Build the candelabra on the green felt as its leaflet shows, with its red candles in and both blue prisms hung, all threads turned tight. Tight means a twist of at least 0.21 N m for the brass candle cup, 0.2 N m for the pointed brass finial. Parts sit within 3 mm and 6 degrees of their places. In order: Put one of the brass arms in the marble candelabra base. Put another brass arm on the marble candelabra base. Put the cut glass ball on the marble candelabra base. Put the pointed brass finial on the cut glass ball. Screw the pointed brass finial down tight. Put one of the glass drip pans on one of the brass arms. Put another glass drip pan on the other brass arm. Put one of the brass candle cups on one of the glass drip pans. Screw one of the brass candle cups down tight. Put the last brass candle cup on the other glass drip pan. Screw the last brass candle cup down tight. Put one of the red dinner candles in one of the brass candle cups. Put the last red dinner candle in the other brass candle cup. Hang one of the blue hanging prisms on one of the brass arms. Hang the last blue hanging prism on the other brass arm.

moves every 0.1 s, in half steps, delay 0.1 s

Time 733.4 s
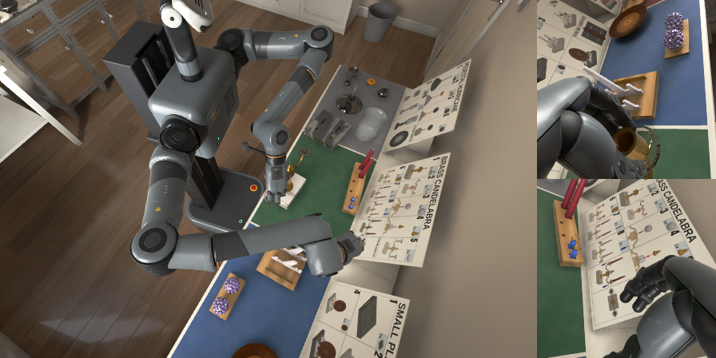C563 R546694291499600500589501546060t516508624i527585624m506585625r487540566e438635278 L500701341497600505478494597031t517477623i526429625m506429625r487460566e536635443

hold
hold
hold
hold
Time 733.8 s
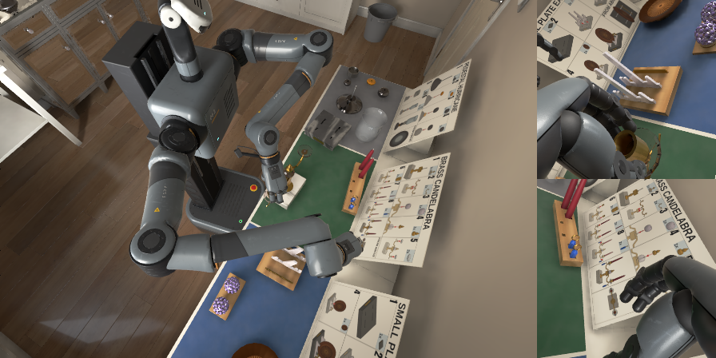C563 R546694291499600500589501546060t516508624i527585624m506585625r487540566e438635278 L499701341498600503462496592031t517477623i526429625m506429625r487460566e535637440

hold
Lt500496500i499506500m500505500
hold
Lt500496500i499507500m500505500
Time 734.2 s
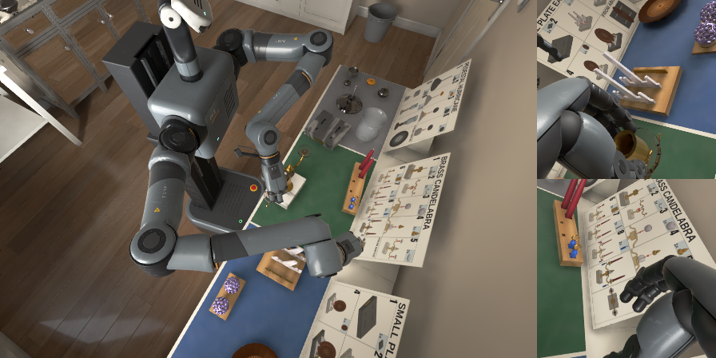C563 R546694291499600500589501546060t516508624i527585624m506585625r487540566e438635278 L499701341498600503462496592027t517475623i525432625m506432625r487460566e535637440

Lt500496500i500502499m500506500
Lt500495499i500505499m500503499
Lt501484496i499511497m500507497r500500498
Lt502478493i499513496m500509495r500500497
hold
Lt503478493i499514496m500510496r500500497
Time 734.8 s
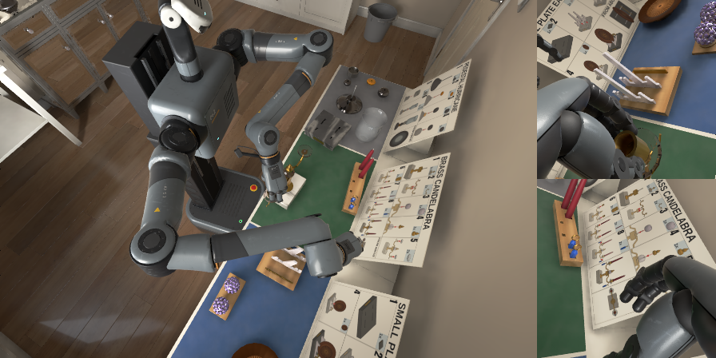C563 R546694291499600500589501546060t516508624i527585624m506585625r487540566e438635278 L499701341498600503462496592021t517472623i525435625m506435624r487460565e535637440

Lr500500497
hold
Lr500500497
hold
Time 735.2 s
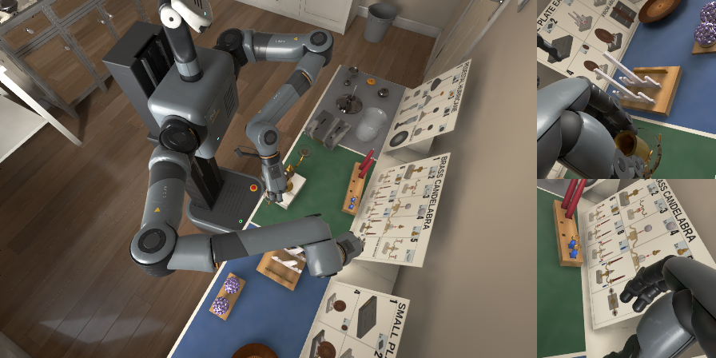C563 R546694291499600500589501546060t516508624i527585624m506585625r487540566e438635278 L499701341498600503462496592020t517472623i525435625m506436624r487460561e535637440

L499498502500504500500
L499498502502510501500r500499498
L500500500501520503500
L502500501499528502500
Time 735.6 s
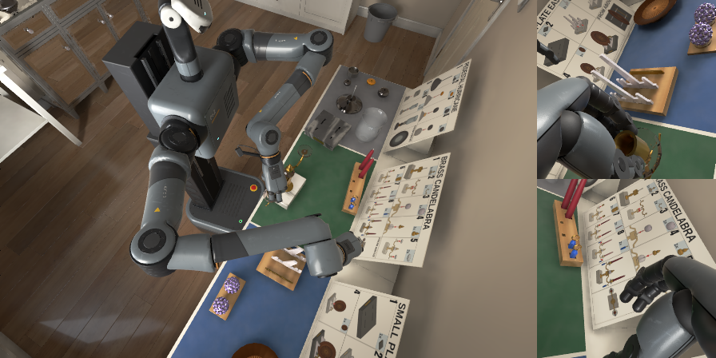C563 R546694291499600500589501546060t516508624i527585624m506585625r487540566e438635278 L499701341498600504467495594020t517472623i525435625m506436624r487459558e535637440

L502500501500534500500r500499499
L500500500502536501500t501475491i499516495m500510496
L500500500502536501500t500472490i499518494m500511496r500499499
L500500500502536501500t499469488i498519493m500512495
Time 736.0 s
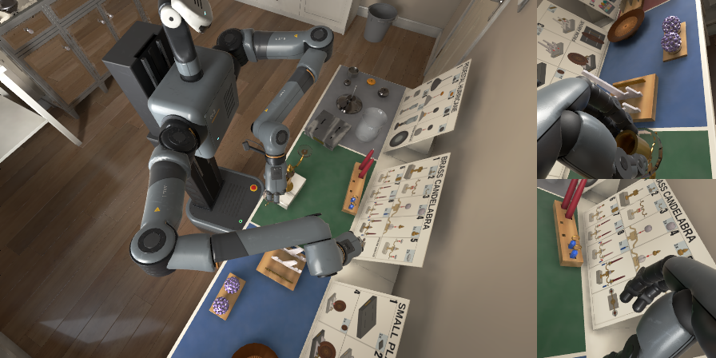C563 R546694291499600500589501546060t516508624i527585624m506585625r487540566e438635278 L499701341498600505492495600020t521472623i525435625m506438624r487458557e536636443

L500500500501536503500m500511495
L500502500501536503500t496470488e497484501
L498502499502530501500
L498502499502522501500
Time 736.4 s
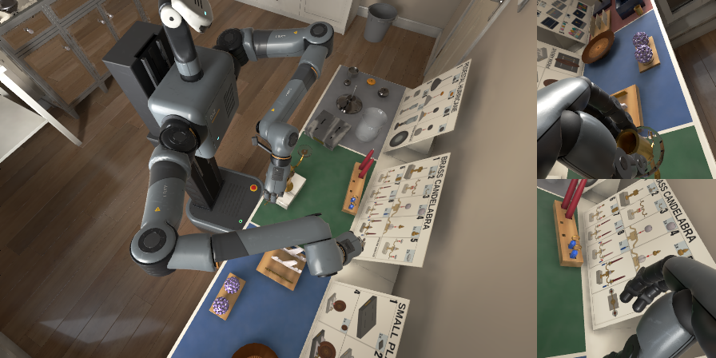C563 R546694291499600500589501546060t516508624i527585624m506585625r487540566e438635278 L500701341499600505517495598019t520472624i525434625m506439623r486457557e536634444

L498502499502516501500t497470488m500508496
L500500500500498500500
hold
hold
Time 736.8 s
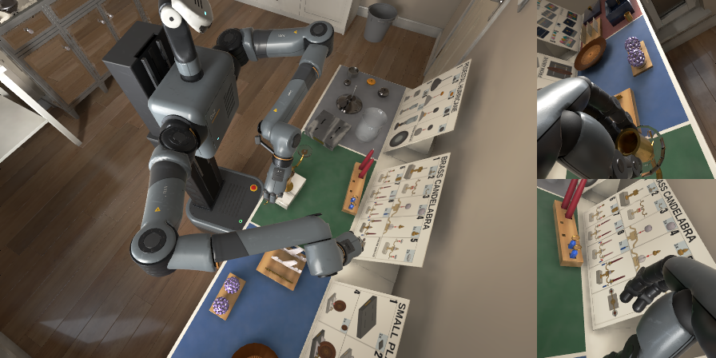C563 R546694291499600500589501546060t516508624i527585624m506585625r487540566e438635278 L500701341499600505521495598017t514471623i525434625m506440623r486457557e535633444

Lt505471489i498520493m500507497
hold
L498500499
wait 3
L498500499500508500500
L498500499500516500500t506470488m500506498
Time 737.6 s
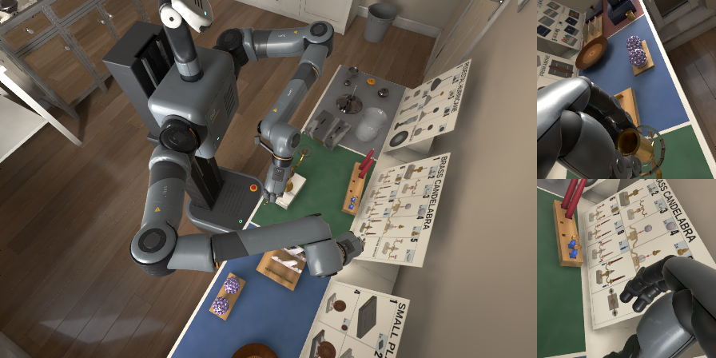C563 R546694291499600500589501546060t516508624i527585624m506585625r487540566e438635278 L500701341499600505522495598017t514471623i525434625m506441623r486457557e536633444

L496502498502524501500
L497502497502532501500
L497502497502536501500
L496504498502536501500
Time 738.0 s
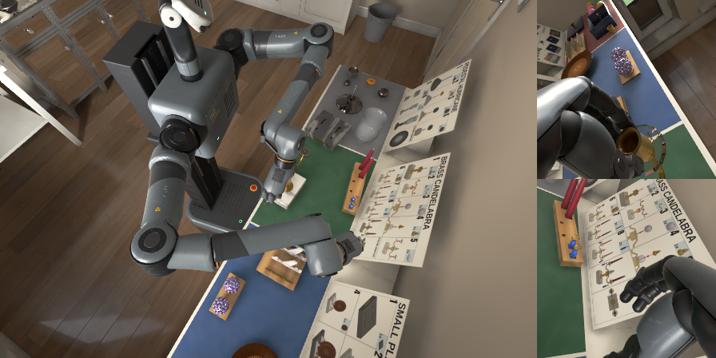C563 R546694291499600499589501546060t516508624i527585624m506585625r487540566e438635278 L500701341500600505539496592016t516471623i525434625m506443623r486457557e536634443

L496502498502534501500i498521493m500500499
L496502500502534501500
L495504502504536502500t507472489i498523492m500507497
L495504502504536502500e498520480
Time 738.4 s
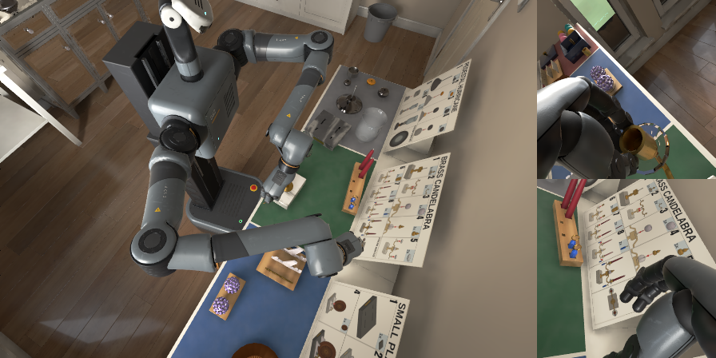C563 R546694291499600500589501546060t516508624i527585624m506585625r487540566e438635278 L500701340500600505561496579011t513467622i525434625m506445621r486457557e536638441

L494504504504536502500t509477492i498524492
L495504507502534501500t507477491i498521493m500503499
L500502511502534501500
R502498505 L503502512502534501500t506479491i498521493m500506498
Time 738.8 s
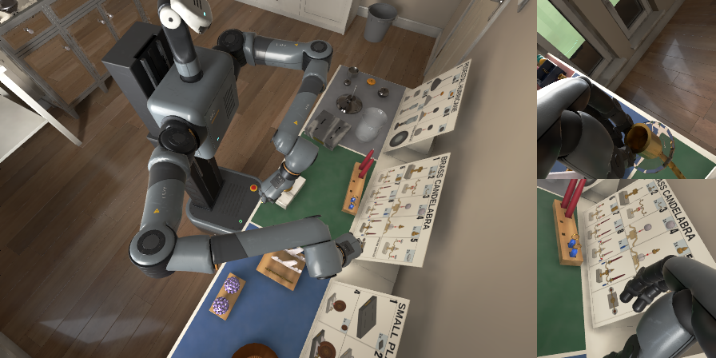C563 R545694290499600500589501545060t516508624i527585624m506585625r487540566e437635278 L499701339501600505579496561000t514458620i525438625m506449620r486457557e535643436

L506502511503534499500
L509502510503534499500i498521493e493508475
R502498505 L511504511503534499500t505483492i498521492m500509496e493506475
L510506513503534499500i498521492e493506475
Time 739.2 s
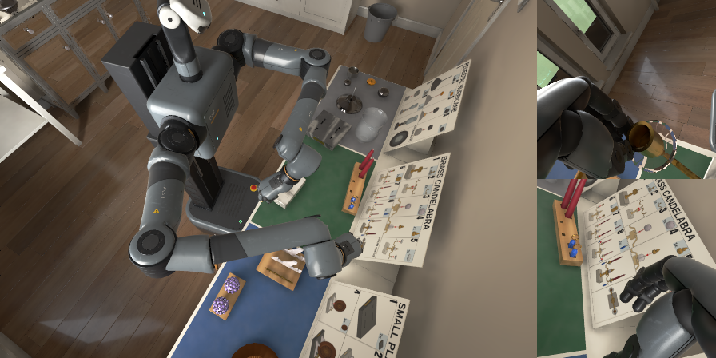C563 R545694290499600500589501545060t516508624i527585624m506585625r487540566e437635278 L498701339501600505592497540000t516452619i525441625m506447622r486457557e534646430

L512506514502534501500t504486493m500510495e492508477
R505500504 L514506513503534499500
L514508513503536499500
L514508513503534499500m500509496
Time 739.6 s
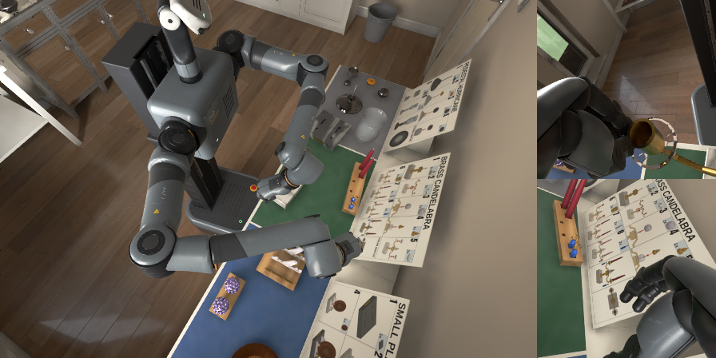C563 R545694290499600500589501546060t516508624i527585624m506585625r487540566e438635278 L498700339502600505599497516000t518449618i525442625m506449621r486457557e531647425

R503500503 L513508514503520499500
L513508514503508497500
hold
hold
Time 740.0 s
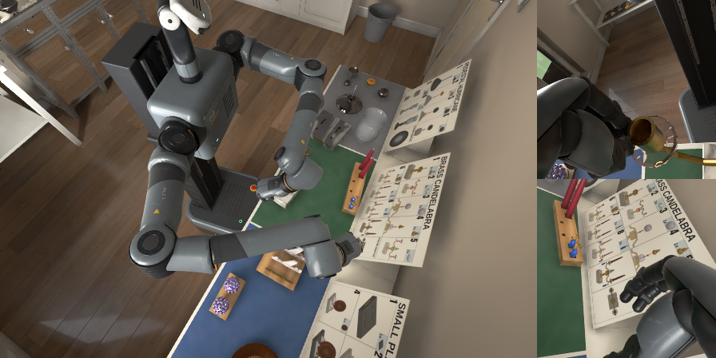C563 R545694290499600500589501546060t516508624i527585624m506585625r487540566e438635278 L498700339502600505600498504000t518449618i524442625m506451621r486457557e530648421

R503498503
L505500504500500500500
R503500503
Lt502487493i498520492
hold
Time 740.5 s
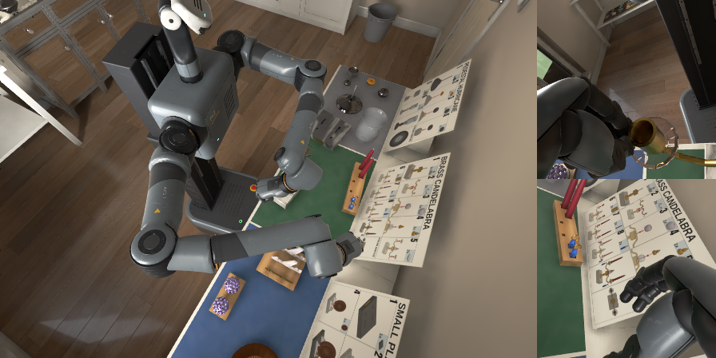C563 R546694290499600500589501546060t516508624i527585624m506585625r487540566e438635278 L497700338502600505600498504000t518449618i524443625m506451621r486457557e529648420

hold
L507500509t502486493m500508496
R501500503
L503500503500500500500t502487492i498519492
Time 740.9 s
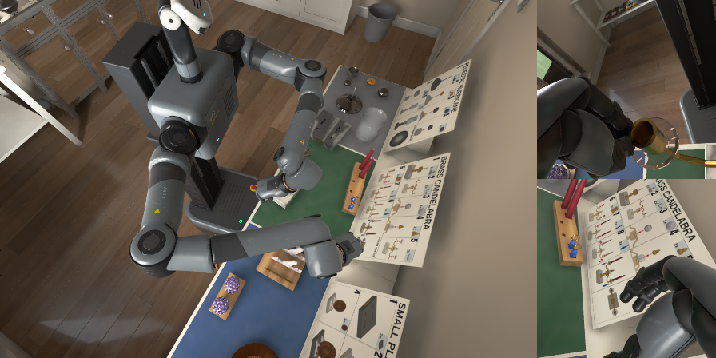C563 R546694290499600500589501546060t516508624i527585624m506585625r487540566e438635278 L497700338502600505600498504000t518450618i524443625m506452621r486457557e529648420

Li498519493
Li498518493
hold
hold
L513504514501498498500t501490493i499514494m500504497
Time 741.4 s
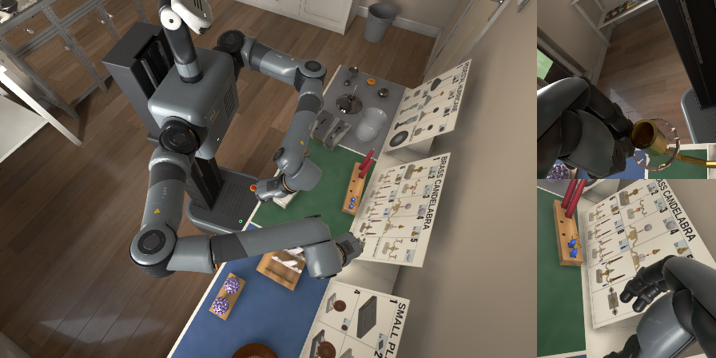C563 R546694290499600500589501546060t516508624i527585624m506585625r487540566e437635278 L497701338502600504600498504000t518450618i524444626m506452621r486457557e529648420

L520508519503492497500t499504499i500503498m500494501r500501504
L520508519503482497500t498522503i501491500m500484503r500503507
R504498506 L517508516502470496500t498528504i501485502m500479504r500501506
L515506515502442496500t497526504i501485501r500500506e522482555
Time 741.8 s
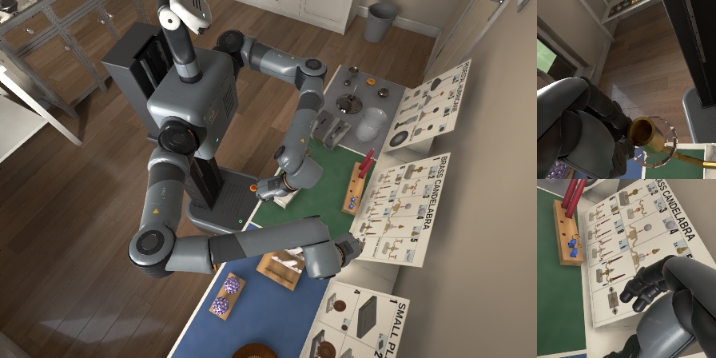C563 R545694290499600500589501546060t516508624i527585624m506585625r487540566e437635278 L498701339502600505599497511000t518454617i525439626m506447622r487459560e530648422

R504498506 L509502510500414496500t499513502i501492499m500490501r500500504
L502500505498402495500i501495498
L497500501497402497500t501500501i500501497
R497500497 L498500499497408497500t501499501i500504499e502434546
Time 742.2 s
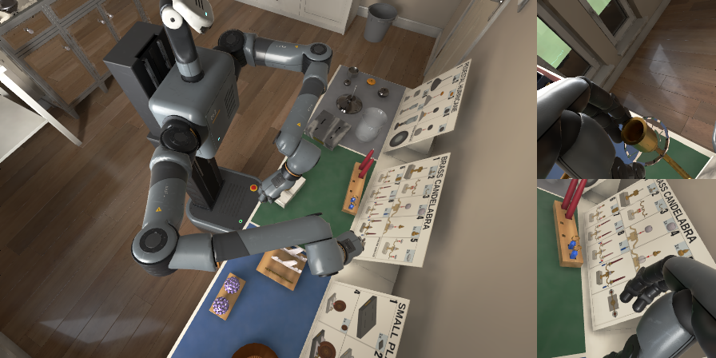C563 R546694291499600500589501546060t516508624i527585624m506585625r487540566e438635278 L500702341502600507578494563037t515479622i526424626m506429625r487460566e535642436

L500500500497416497500i500505500
L499498502496420498500m500501500e499472523
L497498501494420498500t500499501
L500500500495418496500
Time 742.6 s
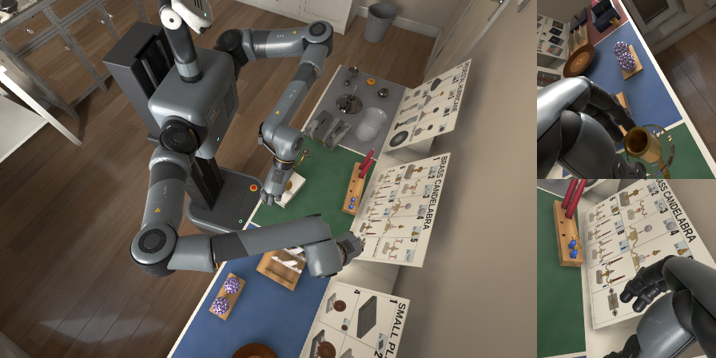C563 R546694291499600500589501546060t516508624i527585624m506585625r487540566e438635278 L499701341499600506525494597034t516479623i526428625m506429625r487460566e535632443

L498500499497412497500t501498501i500501500
L496502498497404497500
L497500497495400496500t503496500
L493500495495400496500t506494500e480504424
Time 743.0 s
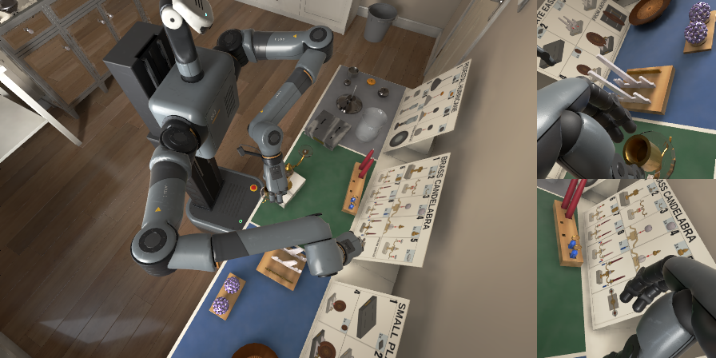C563 R546694291499600499589501546060t516508624i527585624m506585625r487540566e438635278 L500702341498600505460495592035t512481624i526429625m506430625r487460566e535634439

L492500494495400496500t509494500e469502410
L492498492498404495500t510492500e467508414
L494496493500438496500t511493500e475510441
L494496493499476497500t512494500e486502472
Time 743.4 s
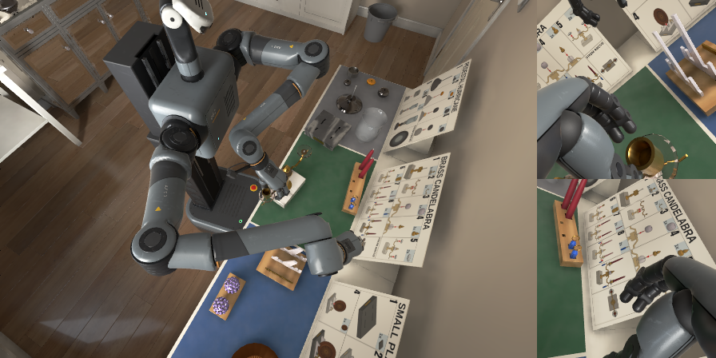C563 R546693291499600499589501546060t516508624i527585624m506585625r487540566e438635278 L500702341498600501409497541032t511478624i526429625m506430625r487460566e530636423

hold
L500498496500498500500t509497499
L501500498t499499500i500504500m500502500
L502500501t495501500i499507500m500506500
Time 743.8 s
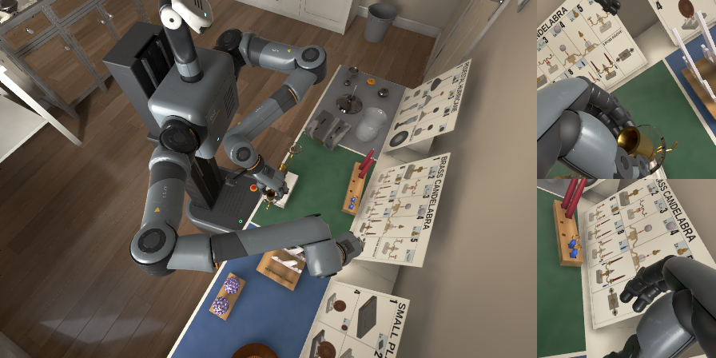C563 R546694291499600500589501546060t516508624i527585624m506585625r487540566e437635278 L499702340499600500405498531028t522474624i526429625m506430625r487460566e528636420

R501500503 Li499507499
Lt496501500i500502500m500506500
Lm500506500
Lm500506500
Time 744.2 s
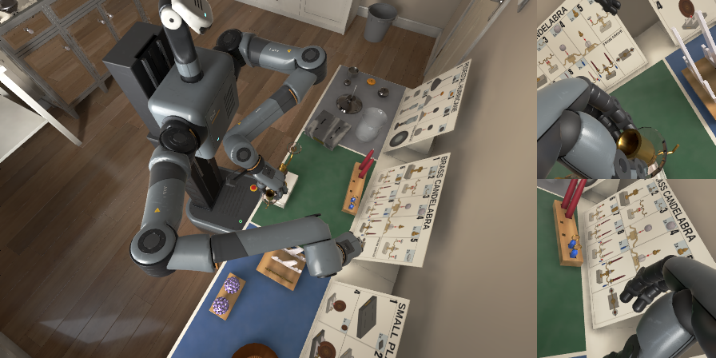C563 R546694291499600500589501545060t516508624i527585624m506585625r487540566e437635278 L499702340498600501405498531025t518477624i525434625m506436625r487460566e528636420

Li500500499m500506499
Lm500506499
Lm500506500
hold
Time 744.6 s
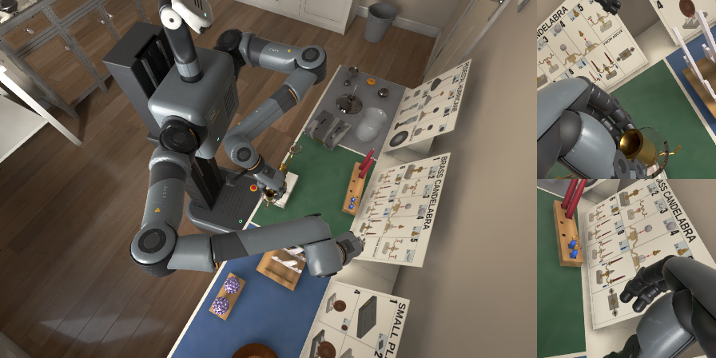C563 R546694291499600500589501546060t516508624i527585624m506585625r487540566e437635278 L499702340498600501405498531022t517477624i525434625m506443624r487460566e528636420

Lt500495499m500501500
R499500497 L498500499t501486497i500504499m500503497r500500498
Lt501482496i499506499m500505497r500500497
Li499507499m500506497
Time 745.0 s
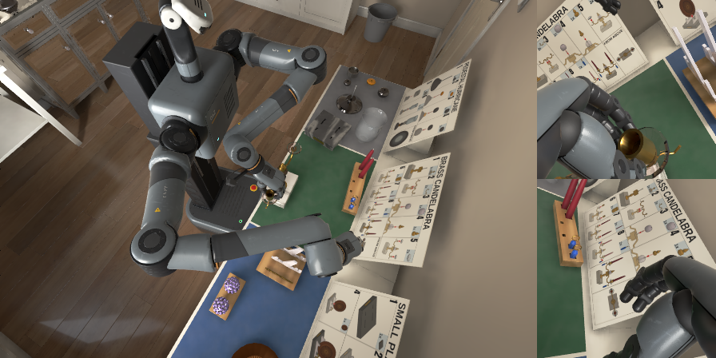C563 R546694291499600500589501546060t516508624i527585624m506585625r487540566e437635278 L499702341498600501405498531018t517475624i525434624m506446625r487460566e528636420

Lt502482495i499509498m500507497r500500497
R500500500 Lt503479494i499511497m500507496r500500497
Lt503476492i499513496m500508496
Lt504472490i499515495m500509495r500500497
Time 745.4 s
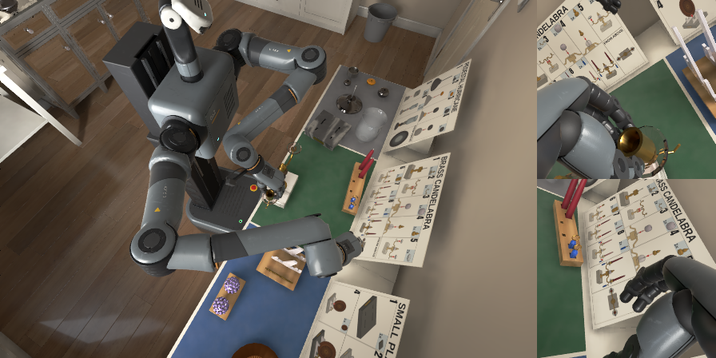C563 R546694291499600500589501546060t516508624i527585624m506585625r487540566e437635278 L499702341498600501405498531015t516472623i525434625m506448623r487460562e528637420

L501500498500506500500t504471489i499516494
L501500498500514500500t504469488i498518493m500510495r500499497
L502498496500524500500m500508496
L502498496502532501500
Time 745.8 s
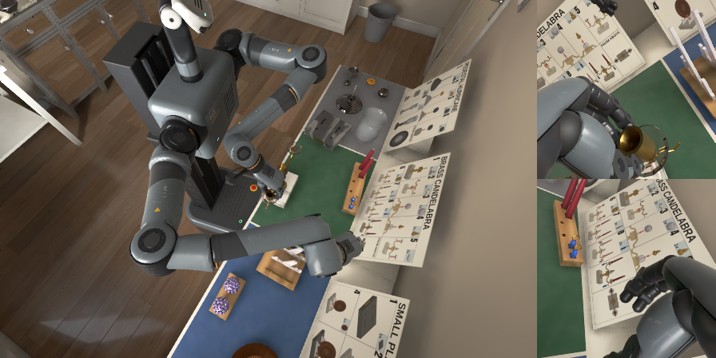C563 R546693291499600500589501546060t516508624i527585624m506585625r487540566e437635278 L499702341499600501407498536010t515470623i525434624m506453621r487459559e529636421

L500498496501536503500t508474490i498519494m500504498r500499499
L500498496499536502500
L502498494499536502500t507472489i498521493m500504498r500499499
L500498496499538502500
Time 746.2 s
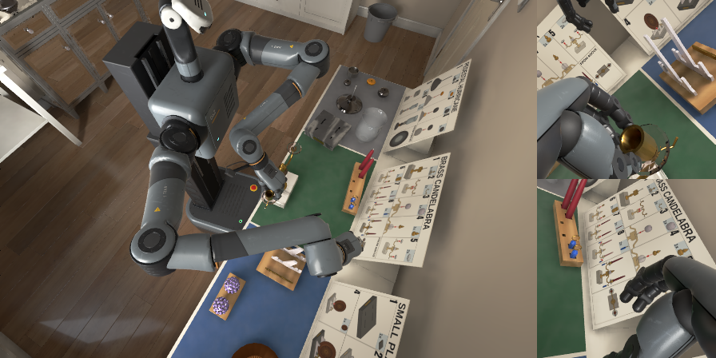C563 R546693291499600500589501546060t516508624i527585624m506585625r487540566e437635278 L499702341498600502418497557007t515469623i525434625m506458619r487458557e531636427

L498498495499538502500e509492530
L496498494499538502500t506472489i498521493m500504498
L493498495501538503500
L491498496501538503500
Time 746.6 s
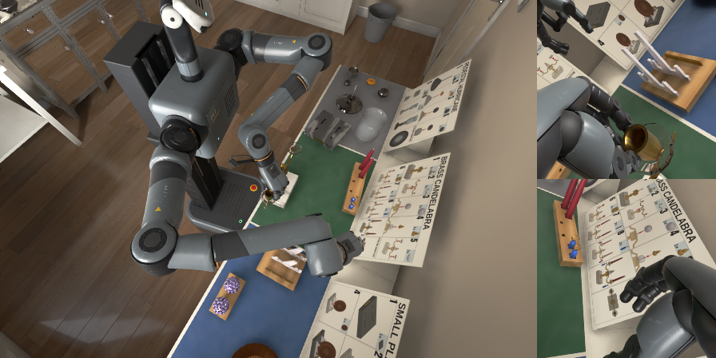C563 R546694291499600499589501546060t516508624i527585624m506585625r487540566e437635278 L500702341498600503436497577002t515466622i525438624m506458619r486458557e534635434

L493500497499538502500t507473489i498519493m500506497
L493500497499538502500t505473489i499514495m500507497
L492500499501538503500m500508496
L490500498501538503500m500508496
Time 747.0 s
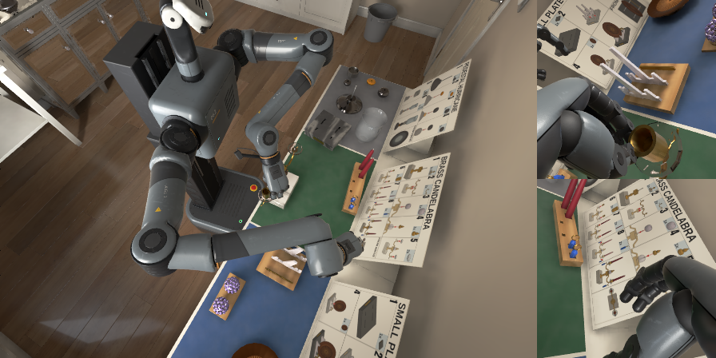C563 R546694291499600500589501546060t516508624i527585624m506585625r487540566e437635278 L500702341499600503460496591000t518456620i524448622m506457620r486458557e535635439

L489500500502538501500t503481491i499509497m500509496
L491500501501538503500e498484510
L490500502501538503500i499511496m500508495e497484507
L490502502501536503500t502483492
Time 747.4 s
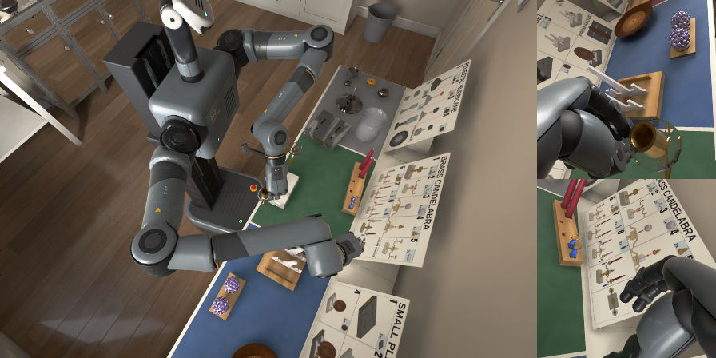C563 R546694291499600500589501546060t516508624i527585624m506585625r487540566e437635278 L500701340499600504486496599000t518452619i524446623m506461620r486458557e535634443

R499498502 L492502503501536503500m500501498
R499498502 L491502505502538501500m500500498
L491504505504538502500i499514494
L491504505504534502500i499515494
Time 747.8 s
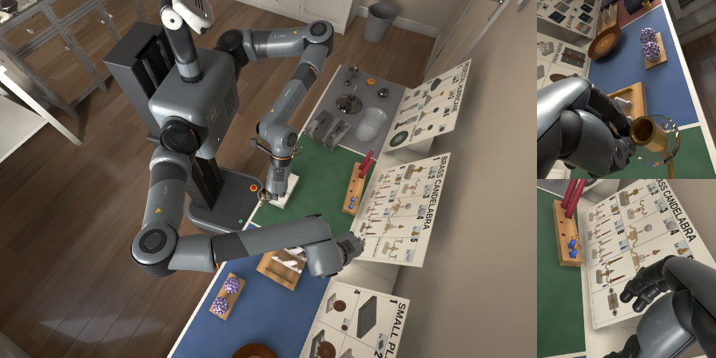C563 R546694291499600500589501546060t516508624i527585624m506585625r487540566e437636278 L500701340499600504513496599000t518450619i524444624m506461619r486458557e535632444

L489504504502520501500
hold
hold
L497498501500500500500
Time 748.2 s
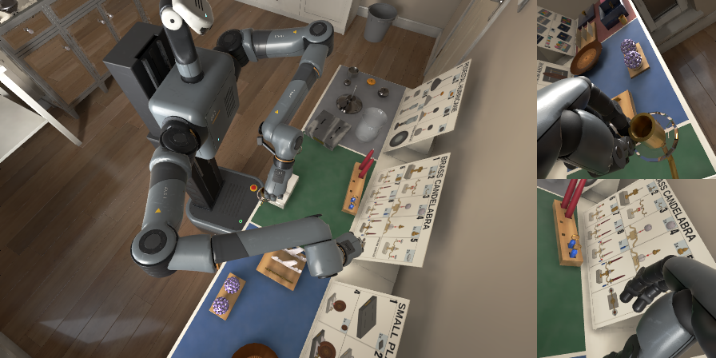C563 R546694290499600500589501546060t516508624i527585624m506585625r487540566e437636278 L500701340500600505527495596000t518450619i524444624m506460618r486458557e535631443

Lt502486491i499514494m500502499
hold
Lt502487491
Li499513494
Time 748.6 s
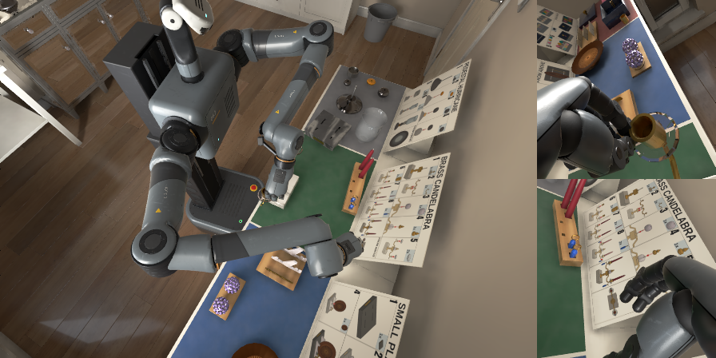C563 R546694290499600500589501546060t516508624i527585624m506585625r487540566e437636278 L501701340500600505527495596000t518450618i524444624m506460618r486458557e535631443

L494498504t501491494i499511496m500500501r500499499
L498492504t500498497i499506498m500496503r500499498
L503482503t499505500i500502500m500493505r500499498
L506468502t498512503i500498501m500489507r500499498
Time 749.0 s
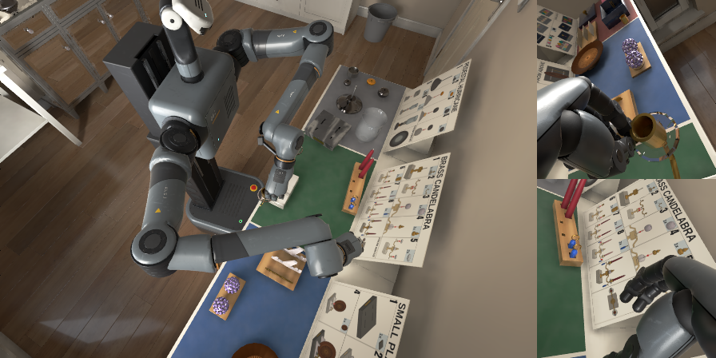C563 R546694290499600500589501546060t516508624i527585624m506585625r487540566e437636278 L501700340500600505527495596000t518451618i524443624m506461618r486457556e535631443

L504458502r500500501
L502450501t497515504i500499501m500489506r501503512
L502448501t497510503i500504501
L502456501
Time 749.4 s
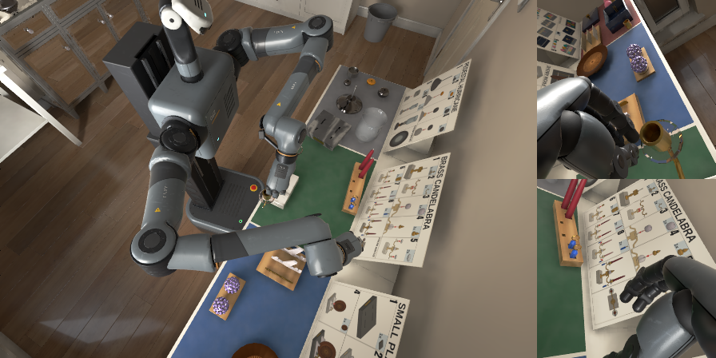C563 R546694291499600500589501546060t516508624i527585624m506585625r487540566e437636278 L502692340500600505527495596000t517462620i524442626m506451624r487458558e534628445

L502470501t500502501i500505499
L500484500t500500501
L500494500t501500501i500501499
Lt501499499i500501499m500502498
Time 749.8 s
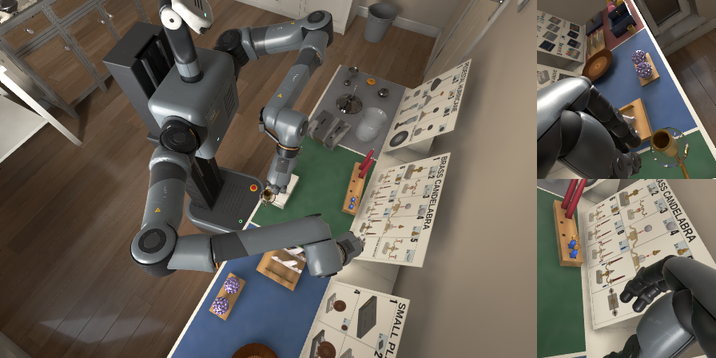C563 R546694291499600500589501546060t516508624i527585624m506585625r487540566e437636278 L502685340500600505527495596002t516468622i524449625m506449625r487460567e534625446

Lt502487495i500505497m500508495r500500498
Lt503477491i499510495m500512493r500500497 B499500500
Lt503478491i499508495m500510494r500500497 B491500500
Lt502487495i500504497m500503498r500500497 B476500499
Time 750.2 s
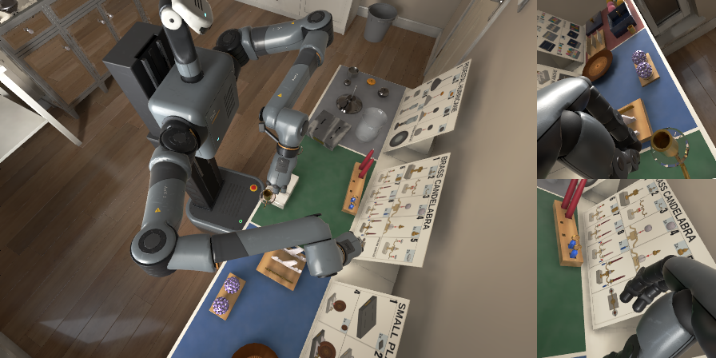C563 R546694291499600500589501546060t516508624i527585624m506585625r487540566e437636278 L502685340500600505527495596000t516463621i523455623m506455622r487459565e534625446

Lt501496499i500500499m500499501r500500497 B461500498
Lt500505502i500497501m500496503r500500497 B452500497
Lt500506502i500497501m500496502r500500497 B449500498
Lr500499498 B453500498
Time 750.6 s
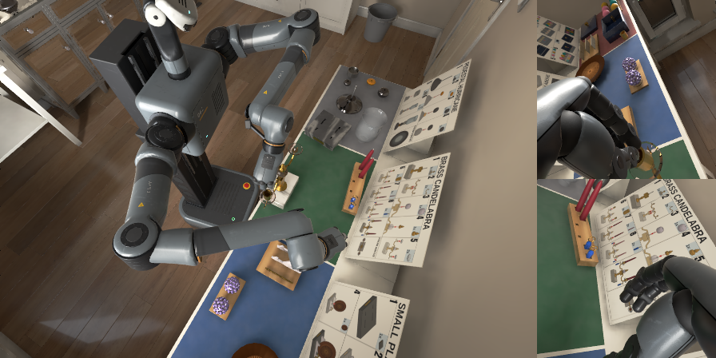C563 R532694295499600500589501546060t516508624i527585624m506585625r487540566e423636283 L489685345500600505527495596000t516462621i524451624m506453623r487459561e519625450

Lt501497499i500502499m500501499 B465500498
Lt502485495i499508497m500507496r500499500 B482500499
Lt503474489i499514494m500512493r500499500
Lt503478490i499512494r500499499
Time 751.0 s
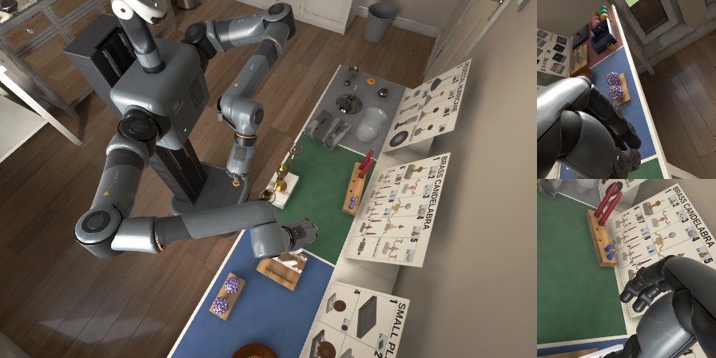C563 R515693300500600499589501545060t516508624i527585624m506585625r487540566e408636288 L472684349501600505528495596000t517463621i524451624m506453623r487459559e505625454

Lt502487495i499508496m500505497r500499497
Lt500505503i500496501m500494503r500502508
hold
Lt499503502i500496502
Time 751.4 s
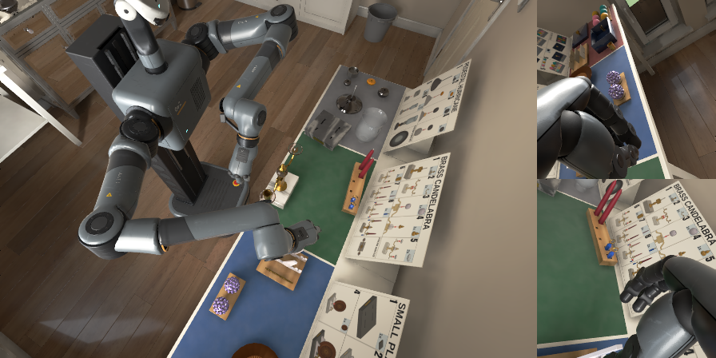C563 R517694299499600500589501545060t516508624i527585624m506585625r487540566e408636287 L474685349500600505528495596000t517460621i524450624m506453622r487458559e505625455

Lt500499501i500499501
hold
Lt500497500
Li500500499m500497500
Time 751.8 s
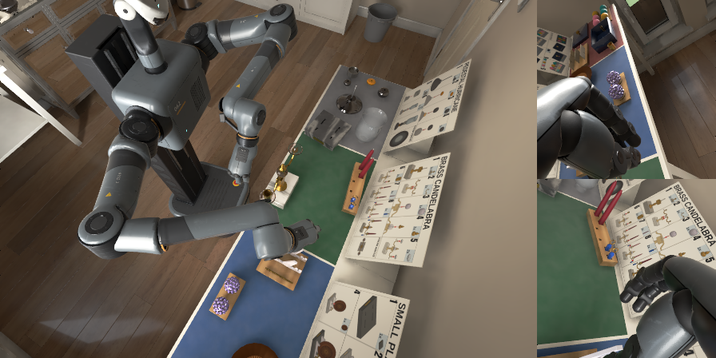C563 R517694299499600500589501545060t516508624i527585624m506585625r487540566e408636287 L474685349500600505527495596000t516462623i524447626m506449625r487460567e505625455

L500506504499502497500t500505500i501492500m500491500
L502516510495504496500t500511500i501487500m500486500
L507530518491506492500t501515500i501485500m500484500
L511542526488508486500i501489499
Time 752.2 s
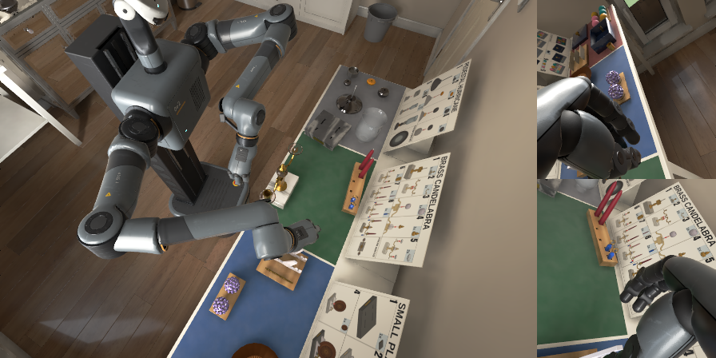C563 R517694299499600500589501545060t516508624i527585624m506585625r487540566e408636287 L474686350502600504529496596008t516465623i525441625m506441624r487460567e505626456

L512552533486510483500
L512562538482512481500i500497500
L512570542481514479500
L513574545479514478500
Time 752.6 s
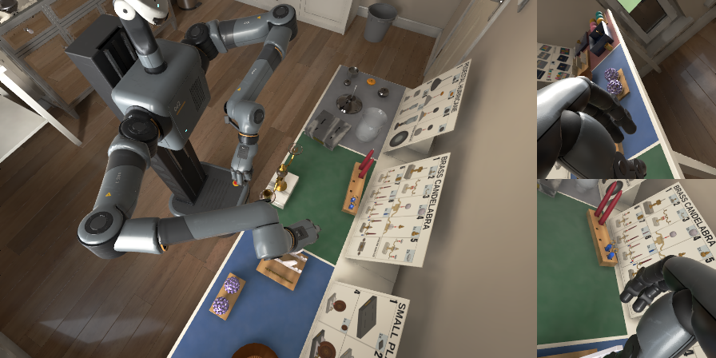C563 R517694299499600500589501545060t516508624i527585624m506585625r487540566e408636287 L476697356514599492536502593030t517476623i526430624m506430624r487460567e507632465

L516574544478516475500
L516574544478516475500
L516574544478516475500
L516576544477514477500
